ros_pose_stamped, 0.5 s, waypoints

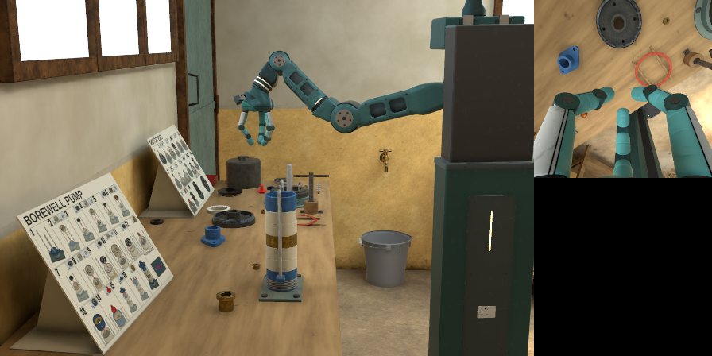R 266 570 277, 0 0 -100, 25 -97 0, 27, tips 0 -22 152, 19 11 152, -19 11 152. Base. Camera -1734 572 565, 98 -1 -20, -2 -100 -2
pose: {position: {x: 0.2658, y: 0.5701, z: 0.2774}, orientation: {x: -0.992, y: -0.126, z: 0.002, w: 0.002}}
gripper: {position: 0.0271}
thumb: {thumb_x: 0.0000, thumb_y: -0.0220, thumb_z: 0.1523}
index: {index_x: 0.0187, index_y: 0.0108, index_z: 0.1525}
middle: {middle_x: -0.0190, middle_y: 0.0110, middle_z: 0.1524}
base: {forward: 0.0000, left: 0.0000, turn_left: 0.000}

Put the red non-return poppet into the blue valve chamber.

pose: {position: {x: 0.2654, y: 0.5704, z: 0.2771}, orientation: {x: -0.992, y: -0.126, z: 0.002, w: 0.001}}
gripper: {position: 0.0272}
thumb: {thumb_x: 0.0000, thumb_y: -0.0222, thumb_z: 0.1524}
index: {index_x: 0.0190, index_y: 0.0111, index_z: 0.1526}
middle: {middle_x: -0.0191, middle_y: 0.0115, middle_z: 0.1526}
base: {forward: 0.1598, left: 0.0001, turn_left: 0.001}
